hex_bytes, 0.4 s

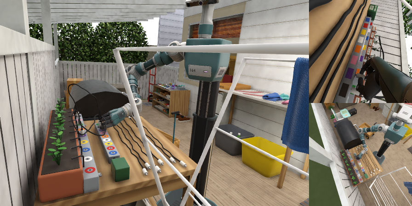R -255 372 905, -90 44 -3, 0 -8 -100, 1, tips 15 35 106, 18 58 109, 6 45 63, -10 43 56, -22 42 51. Base. Camera 421, 2 25 97, 100 -6 0

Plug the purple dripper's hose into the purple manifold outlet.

8557D08058277F49E2FFF8088337CC80D7D97CD800800800800800800800800800800800800
